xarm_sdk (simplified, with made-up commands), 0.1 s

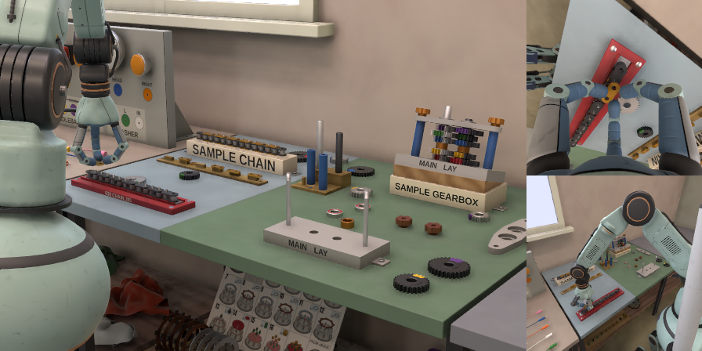R 350 322 51, -1 1 -100, 100 -1 -1, 18, tips 0 -19 133, 15 8 132, -13 7 132. Base. Camera -635 -969 480, 73 62 -28, 64 -77 -1
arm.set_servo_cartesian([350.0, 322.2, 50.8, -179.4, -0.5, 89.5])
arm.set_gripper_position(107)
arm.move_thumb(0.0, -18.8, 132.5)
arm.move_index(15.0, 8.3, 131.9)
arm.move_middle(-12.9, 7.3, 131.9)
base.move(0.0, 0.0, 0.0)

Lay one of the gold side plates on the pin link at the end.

arm.set_servo_cartesian([351.3, 320.8, 36.8, -177.9, -0.9, 89.9])
arm.set_gripper_position(16)
arm.move_thumb(0.0, -13.7, 129.5)
arm.move_index(11.1, 4.3, 128.9)
arm.move_middle(-11.8, 4.3, 130.7)
